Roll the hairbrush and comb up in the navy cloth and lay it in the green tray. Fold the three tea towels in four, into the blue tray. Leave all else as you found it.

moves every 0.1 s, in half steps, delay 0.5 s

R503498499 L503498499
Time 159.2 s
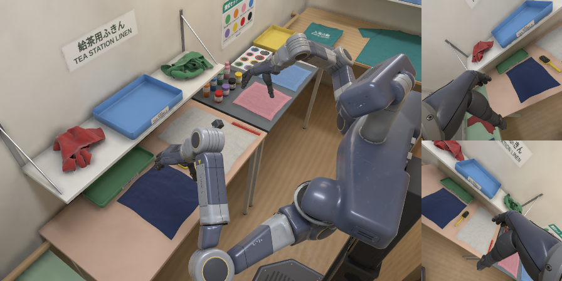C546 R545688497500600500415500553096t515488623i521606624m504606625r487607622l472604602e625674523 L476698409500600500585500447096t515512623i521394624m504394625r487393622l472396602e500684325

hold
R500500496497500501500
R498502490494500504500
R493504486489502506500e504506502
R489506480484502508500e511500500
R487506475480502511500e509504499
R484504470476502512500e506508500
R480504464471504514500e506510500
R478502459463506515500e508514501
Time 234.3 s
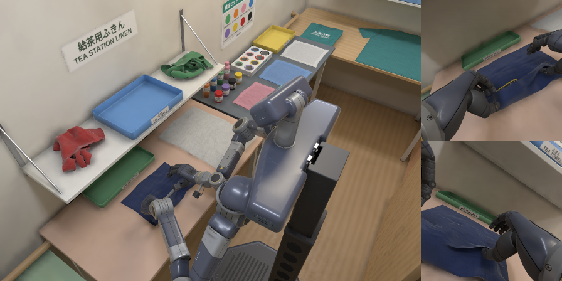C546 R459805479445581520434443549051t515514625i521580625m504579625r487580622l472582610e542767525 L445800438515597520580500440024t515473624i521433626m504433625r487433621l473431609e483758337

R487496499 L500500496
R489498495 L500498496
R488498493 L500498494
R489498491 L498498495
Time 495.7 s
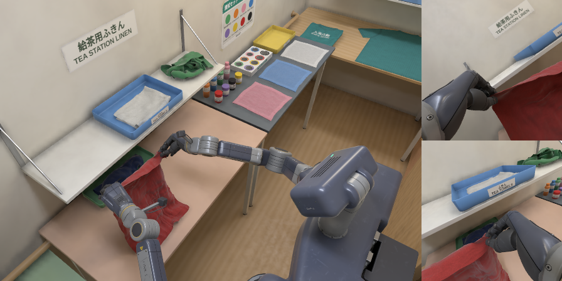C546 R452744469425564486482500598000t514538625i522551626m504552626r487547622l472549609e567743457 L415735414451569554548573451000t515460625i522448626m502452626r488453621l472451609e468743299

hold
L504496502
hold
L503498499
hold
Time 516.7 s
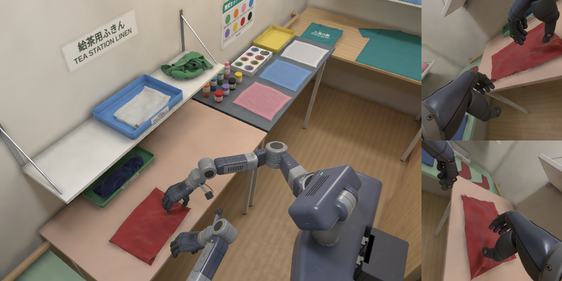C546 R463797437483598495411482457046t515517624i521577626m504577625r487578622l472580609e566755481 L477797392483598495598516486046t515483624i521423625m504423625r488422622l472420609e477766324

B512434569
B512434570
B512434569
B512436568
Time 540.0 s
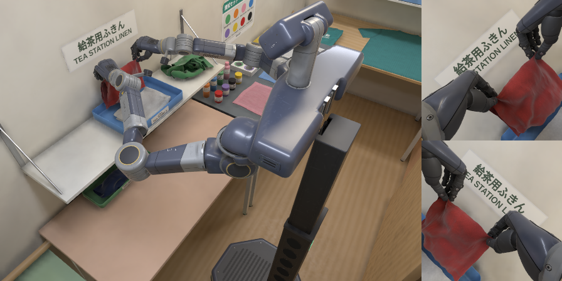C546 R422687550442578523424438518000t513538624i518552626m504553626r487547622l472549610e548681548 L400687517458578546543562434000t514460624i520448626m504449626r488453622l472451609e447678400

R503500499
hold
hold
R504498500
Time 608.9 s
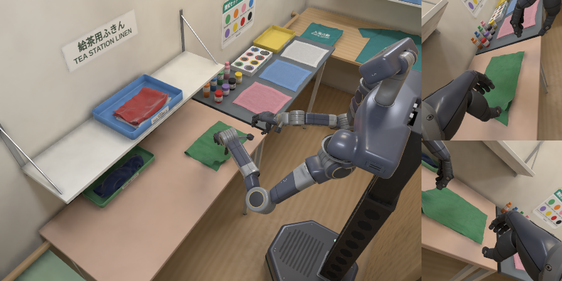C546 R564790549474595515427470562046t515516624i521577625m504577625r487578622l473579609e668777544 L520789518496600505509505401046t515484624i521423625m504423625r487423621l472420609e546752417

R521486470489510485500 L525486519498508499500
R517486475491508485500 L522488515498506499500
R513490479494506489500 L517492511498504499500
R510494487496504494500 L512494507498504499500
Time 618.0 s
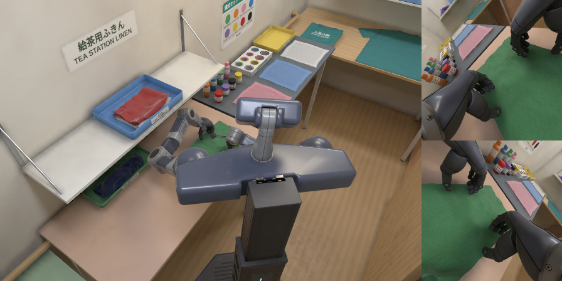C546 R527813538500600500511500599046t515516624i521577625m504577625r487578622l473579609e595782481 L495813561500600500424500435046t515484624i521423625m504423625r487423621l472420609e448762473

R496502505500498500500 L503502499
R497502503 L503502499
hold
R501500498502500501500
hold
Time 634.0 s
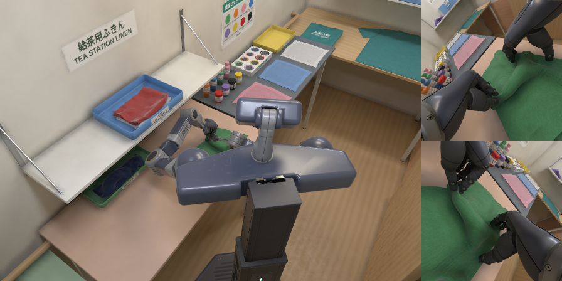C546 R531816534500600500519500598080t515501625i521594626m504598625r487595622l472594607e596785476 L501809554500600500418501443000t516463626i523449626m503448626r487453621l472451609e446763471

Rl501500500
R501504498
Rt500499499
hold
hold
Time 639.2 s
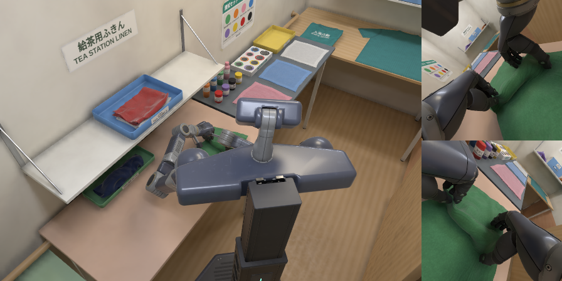C546 R527816536500600501542499591076t515501624i521592626m504592625r487593622l472594607e586782480 L500809554521593531422535448000t516462626i523449626m503449626r487453621l472451609e447779453

R501510498
R502510496500500500500t500502501m501502501
R500510496502500501500
hold
R502510496
hold
R502508496501500498500
Rt502502500m499500500
hold
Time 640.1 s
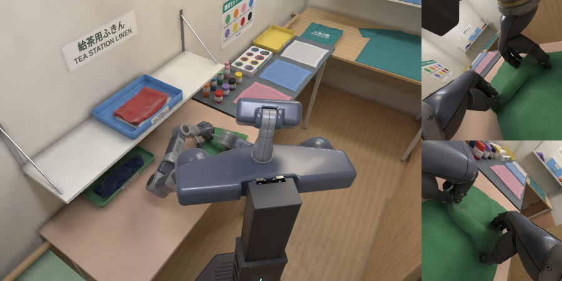C546 R527816536500600502543498590076t514501625i521592626m505593626r487593622l472594607e586782480 L500809554521593531422535448000t516462626i523449626m503449626r487453621l472451609e447779453

hold
Rm500499500
R502510496
hold
Rt503502500
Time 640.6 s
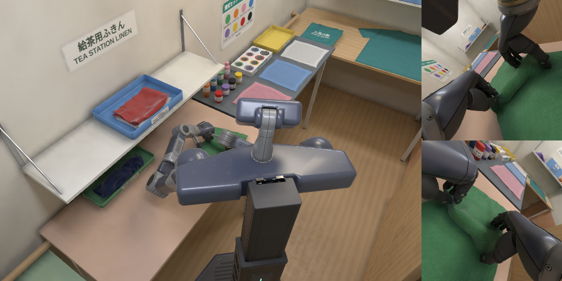C546 R527816536500600502542498591076t514501624i521592626m504593626r487593622l472594607e586782480 L500809554521593531422535448000t516462626i523449626m503449626r487453621l472451609e447779453

Rm500499500
hold
Rt502507501i500496500m500495500r500495500l500489502
Rt501507501
R502508496501500498500i500496500m500495500r500495500l500491501
Rt501506500i500496500m500495500r500495500l500494500
R503510497i500496500m500495500r500495500l500495500
Ri500496500m500495500r500495500l500495500
Rt501507500i500496500m500495500r500495500l500495500
R502508496503500497500t501508501i500496500m500495500r500495500l500495500
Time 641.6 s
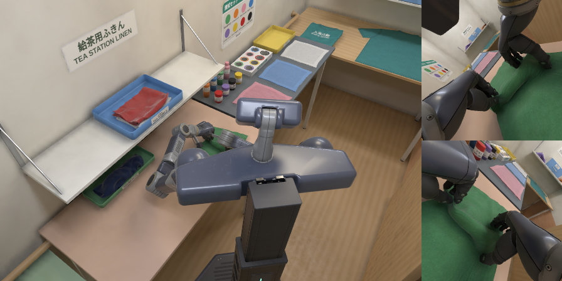C546 R527816536500600502542498591072t514502624i521588626m504590625r487588622l472584609e586782480 L500809554521593531422535448000t516462626i523449626m503449626r487453621l472451609e447779453

Ri500495500m500495500r500495500l500495500
R503510499t501508501i500495500m500495500r500495500l500495500
Rt501506500i500495500m500495500r500495500l500495500
Ri500495500m500495500r500495500l500495500
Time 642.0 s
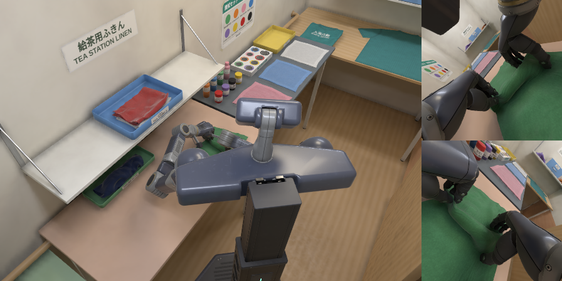C546 R527816536501600502542498591067t514503624i521584626m504585625r488582622l472577609e586782480 L500809554521593531422535448000t516462626i523449626m503449626r487453621l472451609e447779453

R503508497i500495500m500495500r500495500l500495500
R503508497503500497500t501508500i500494500m500495500r500495500l500495500
Rt501508500i500494500m500495500r500495500l500495500
Rt501508501i500494500m500495500r500495500l500495500
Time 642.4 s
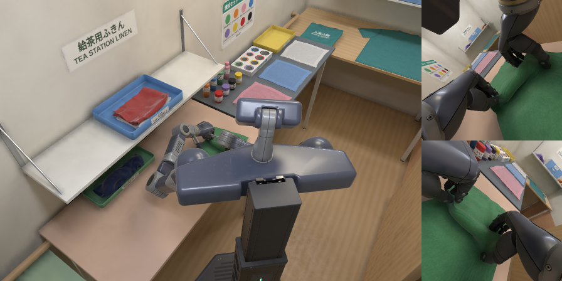C546 R527816536501600503542497591059t514505624i521578626m504579625r488576622l472571609e586782480 L500809554521593531422535448000t516462626i523449626m503449626r487453621l472451609e447779453

R503510499503500497500t501509501i501494500m500495500r500495500l500495500
Ri501494500m500495500r500495500l500495500
R505510498i500494500m500495500r500495500l500495500
R505510498t501509500i500494500m500495500r500495500l500495500
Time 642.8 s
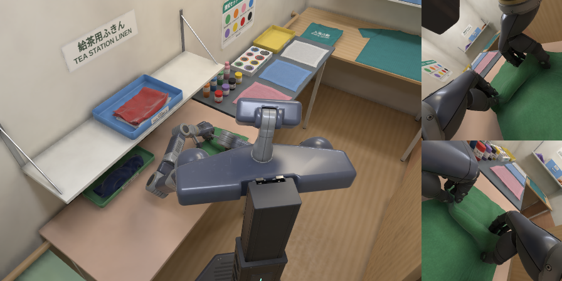C546 R527816536501600503542497591049t514507624i520570626m504571625r488569622l472563609e586782480 L500809554521593531422535448000t516462626i523449626m503449626r487453621l472451609e447779453

R504508500t501509500i500494500m500495500r500495500l501495500
Rt500510500i500494500m500495500r500495500l501495500
Rt500510500i500494500m500495500r500495500l500495500
Rt501511500i500493500m500495500r500495500
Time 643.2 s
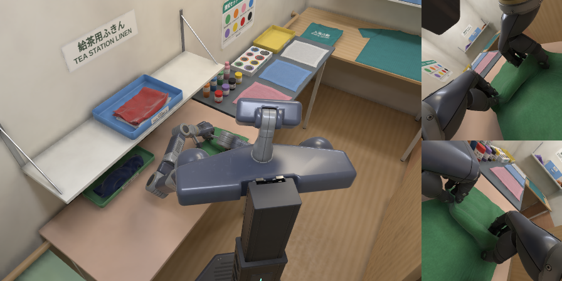C546 R527815536502600503542496591040t514509625i521563626m504565625r488562622l472557609e586782480 L500809554521593531422535448000t516462626i523449626m503449626r487453621l472451609e447779453

Rt501511500i500493499m500495500r500494500
Rt501511500i500493498m500495500r500494500
Rt501511500m500495500r500494500
Rt501511499m500495500
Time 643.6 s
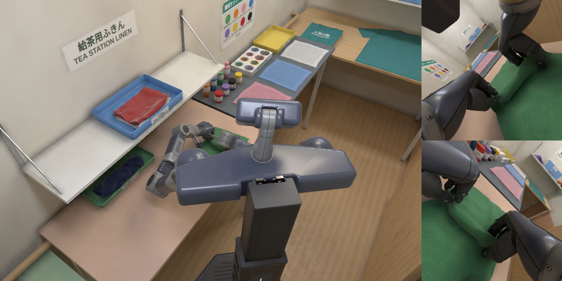C546 R527815536502600504542496591029t514514625i521556626m504560625r488557622l472551609e586782480 L500809554521593531422535448000t516462626i523449626m503449626r487453621l472451609e447779453

Rt500510500m500495500
Rt501508498i499500500m500499499
Rt502519495i499493498m500497498
Rt503529489i498487494m500493496
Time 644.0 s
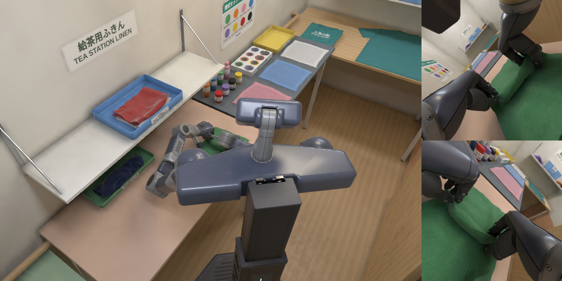C546 R527815536502600504542496591012t514523625i521548625m504553626r487550622l472549609e586782480 L500809554521593531422535448000t516462626i523449626m503449626r487453621l472451609e447779453

Rt504532488i498484493m501492496
R502508494501500498500
Lm502510495
Ri498483492m500491496
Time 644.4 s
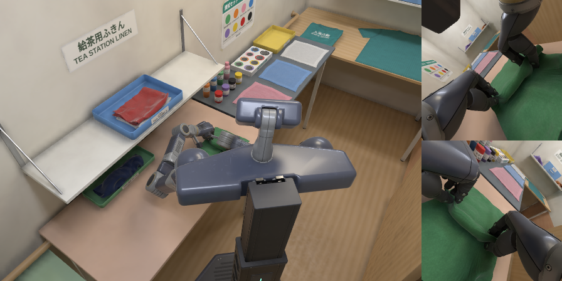C546 R527815536502600504542495591003t515531625i521549625m504550625r487547622l472549609e586782480 L500809554521593531422535448000t516462626i523449626m503449626r487453621l472451609e447779453

Rt503529488
hold
hold
R502504496500498500500t503530487 L503494499
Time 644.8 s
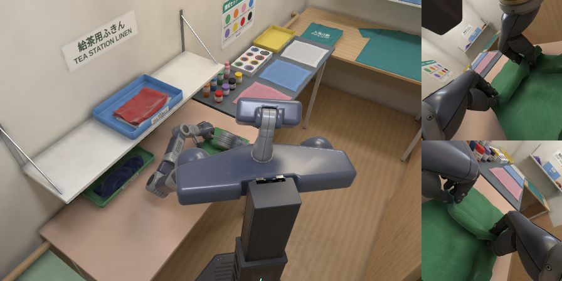C546 R527815536503600505542494591000t515534624i521549625m505549625r487547622l472549609e586782480 L500809554521593531422535448000t516462626i523449626m503449626r487453621l472451609e447779453

R502498494504496502500 L503488499
R502486494507494503500 L502482496
R502476494509492504500 L502476494501500503500
R504470495509492504500 L504472495
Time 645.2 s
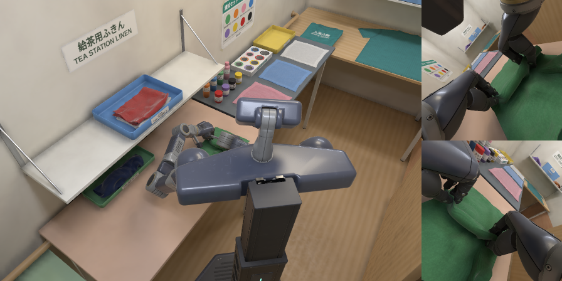C546 R527815536503600505542494591000t515534624i521549625m504549626r487547622l472549609e586782480 L500809554521593531422535448000t516462626i523449626m504448626r487453621l472451609e447779453

R504470495511490505500 L504472495501500503500
R504470495512490503500 L505470493502498501500
R504470495511490500500 L505472493501496498500e489492500
R507470494509490499500 L504472491501494498500
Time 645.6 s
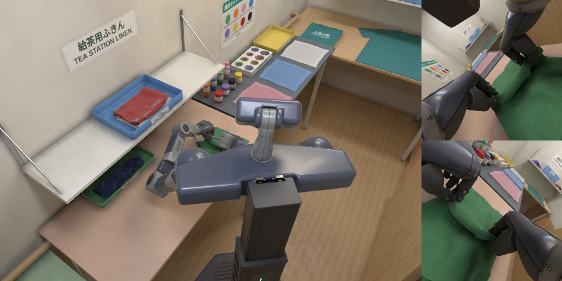C546 R527813536501600510538491592000t515534624i521549625m504549626r487547622l472549609e588784479 L501806554520593532422535448000t516462626i523449626m504448626r487453621l472451609e446778453

R508472492511490500500 L505472489501494498500
R509472493510490502500 L505474487501494498500
R510472491508490501500 L507474488499494497500
R510474491509492499500e519500497 L507476488498494499500
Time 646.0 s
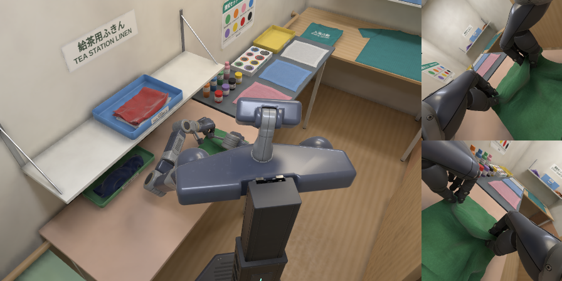C546 R528806535498598518531484594000t515534624i521549625m504549626r487547622l472549609e592785477 L501800553519593533422535447000t516462626i523449626m504448626r487453621l472451609e444776453

R509478493509492499500m501491495 L505478487500494500500
R509482495506494500500 L505482489
R505488493504496502500 L504488491501498498500
R504494495 L502492494
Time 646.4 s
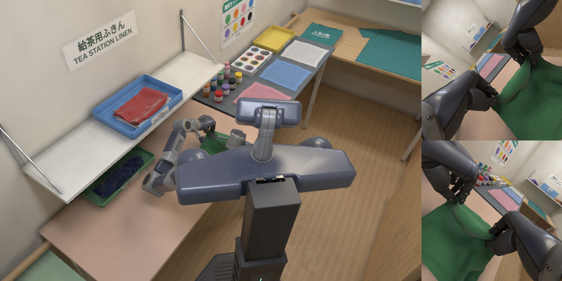C546 R529800534496597524524477594000t515534624i521549625m504549626r487547622l472549609e595786475 L502794550519592533426536444000t516462626i523449626m504448626r487453621l472451609e443776452

hold
R503498499501500498500
hold
hold
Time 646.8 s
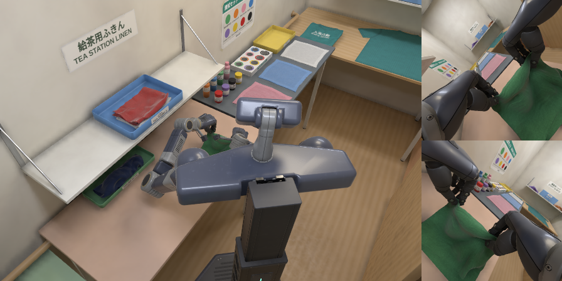C546 R531796533494595529520472594000t515534624i521549625m505549626r487547622l472549609e598786474 L503790548519592534428536441000t516462626i523449626m504448626r487453621l472451609e442776451

R501500498
R502496496500498500500 L502496496500498500500
R506490496502494501500 L503490493500496500500
R510484496504492500500 L505484487501492498500
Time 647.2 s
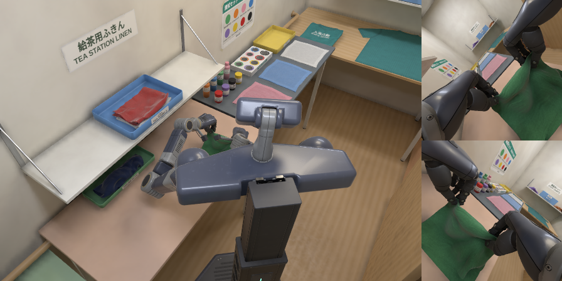C546 R531796533495595530519472594000t515534624i521549625m505549626r487547622l472549609e598786474 L503790548519592534428536441000t516462626i523449626m504448626r487453621l472451609e442776451

R514476493506488496500 L507478483500488496500
R514472493508486497500 L508474480500486496500
R516472493508484497500 L507472477500486496500
R516472493506484496500 L507474477500486496500
R514472493506484496500e526498495 L507476477500486496500
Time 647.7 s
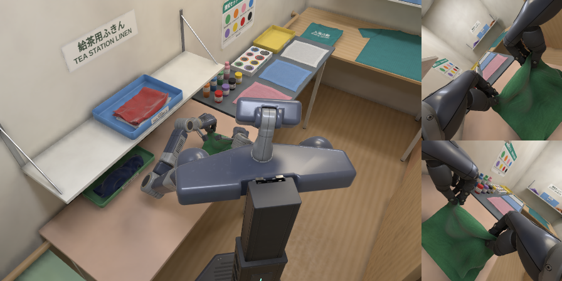C546 R532794533494595531516471594000t515534624i521549625m505549626r487547622l472549609e600787473 L503788547518592535430537439000t516462626i523449626m504448626r487453621l472451609e442777450

R514474493508482497500e528496494 L509476478500486496500
R516476493508484497500 L510476476499484497500
R513476495505482498500 L511476474501482498500
R513476495505480498500 L511478474502482496500
